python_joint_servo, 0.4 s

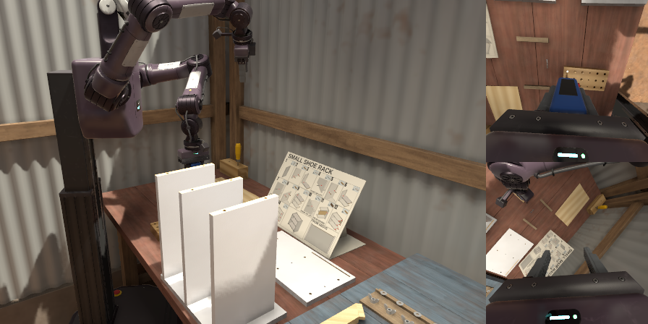R joints 147 24 -121 84 -60 57 -5, 525 -58 609, 9 40 -91, 20 89 41, 66. L joints 101 -4 -112 103 -65 4 -49, 335 -77 217, 1 0 -100, -91 -42 -1, 42. Torso joints 811. Base. Camera 355 -1393 711, 12 94 -31, 99 -12 1
right.servo_j([2.558, 0.426, -2.114, 1.460, -1.048, 1.001, -0.091])
right.gripper.move(0.066)
left.servo_j([1.759, -0.074, -1.961, 1.800, -1.137, 0.076, -0.854])
left.gripper.move(0.042)
torso.move(0.811)
base.move(0.000, 0.000, 0.000)

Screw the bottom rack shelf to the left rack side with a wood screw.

right.gripper.move(0.065)
left.servo_j([1.727, -0.091, -1.988, 1.765, -1.119, 0.065, -0.871])
left.gripper.move(0.032)
